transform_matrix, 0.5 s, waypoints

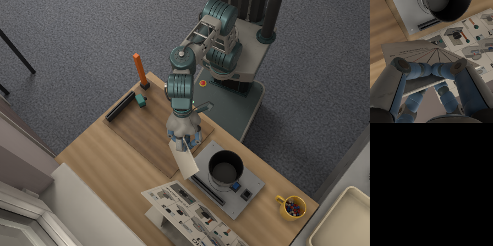R 632 113 324, 29 15 -95, 94 15 31, 6, tips 0 -12 156, 12 0 157, 0 12 156, -12 0 157. Base. Camera 967 345 1405, -34 -23 -91, -46 89 -5
matrix: -0.190 0.938 0.290 0.632 0.977 0.152 0.149 0.113 0.096 0.312 -0.945 0.324; gripper: 0.006; thumb: 0.000 -0.012 0.156; index: 0.012 0.000 0.157; middle: 0.000 0.012 0.156; ring: -0.012 0.000 0.157
base: 0.000 0.000 0.000

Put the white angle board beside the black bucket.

matrix: -0.465 0.868 0.177 0.668 0.832 0.360 0.421 0.197 0.302 0.343 -0.889 0.312; gripper: 0.000; thumb: 0.000 0.009 0.142; index: -0.023 -0.001 0.130; middle: 0.000 -0.019 0.132; ring: 0.023 -0.001 0.130
